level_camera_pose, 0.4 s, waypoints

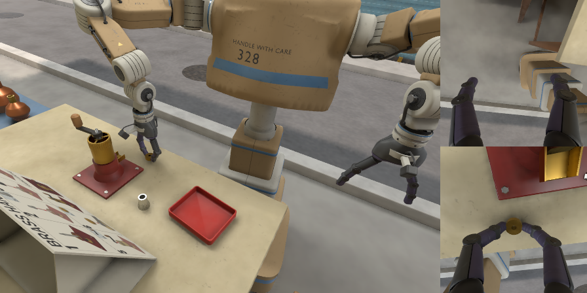R -204 545 636, 0 100 0, -75 0 67, 23, tips 0 -20 146, 0 20 146. L 392 412 396, 0 100 0, -94 0 33, 126, tips 0 75 146, 0 -74 147. Base. Camera 1368, 4 61 79, 100 -6 0
R449636409500600500425500567023t500500500i500500500 L598603349500600500406500533126t500500500i500500500 B500500500

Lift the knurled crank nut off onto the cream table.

R449638409500600500425500567008t500513495i500480492
